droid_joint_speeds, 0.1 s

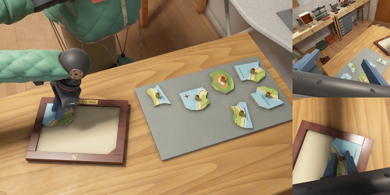R joints 130 70 -127 141 -88 107 164, 473 -394 42, -7 -45 -89, -99 13 1, 20. L joints 91 57 -44 110 -81 71 -18, 717 246 461, 58 -67 -46, -81 -42 -40, 110. Torso joints 483. Camera 1066 -466 913, -46 32 -83, 57 82 0

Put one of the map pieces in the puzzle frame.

[0.00, 0.00, 0.00, 0.00, 0.00, 0.00, 0.00, 0.71, 0.00, 0.00, 0.00, 0.00, 0.00, 0.00, 0.00, 0.00, 0.000]
